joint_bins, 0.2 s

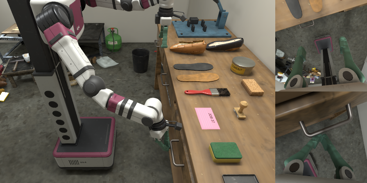R joints 28 36 42 -154 55 19, 523 -449 39, 32 -23 -92, -56 -83 1, 0. L joints 87 -6 35 -164 115 -149, 523 -62 362, 0 0 -100, 0 -100 0, 100. Torso joints 745. Camera 392 -936 756, 1 77 -63, 100 -1 0

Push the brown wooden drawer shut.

138 126 111 128 120 122 0 128 128 127 128 127 128 255 128
